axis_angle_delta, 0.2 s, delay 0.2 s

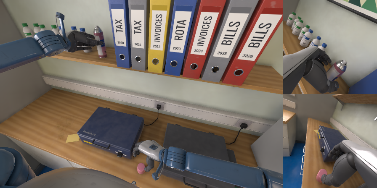R 426 169 143, -14 23 -96, 47 87 14, 79, tips 21 16 176, 30 116 178, 5 116 178, -18 117 173, -39 120 155. L 734 601 703, 84 -44 -32, -46 -89 -1, 84, tips 21 -14 176, 30 -119 178, 6 -119 178, -18 -120 173, -39 -121 155. Head 24 39. Camera 137 40 923, 71 31 -63, 41 -91 0

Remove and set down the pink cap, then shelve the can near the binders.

right position: 0.0 0.0 0.0; gripper: 7.9; thumb: 0.0 0.1 0.0; index: 0.0 -0.1 0.0; middle: 0.0 0.0 0.0; ring: 0.0 0.0 0.0; little: 0.0 0.0 0.0
left position: -5.2 2.8 0.8; rotation: -0.09 0.30 -0.95 0.1; gripper: 9.7; thumb: 0.0 0.6 0.0; index: 0.0 -0.6 0.0; middle: 0.0 -0.6 0.0; ring: 0.0 -0.6 0.0; little: 0.0 -0.7 -0.1
